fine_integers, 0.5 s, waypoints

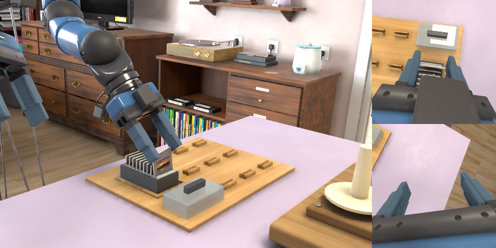R 586 -229 207, 59 2 -81, 44 -85 30, 94. L 632 32 96, 65 7 -76, -8 -98 -16, 49. Camera 1096 -549 378, -56 78 -30, 81 59 4
58561,-22873,20698,27363,7912,8941,9400,63152,3188,9642,-28277,1917,-10352,4928

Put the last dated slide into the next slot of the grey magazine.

58536,-22864,20713,27361,7911,8943,9400,63244,4007,7429,-29653,1189,-10821,4541
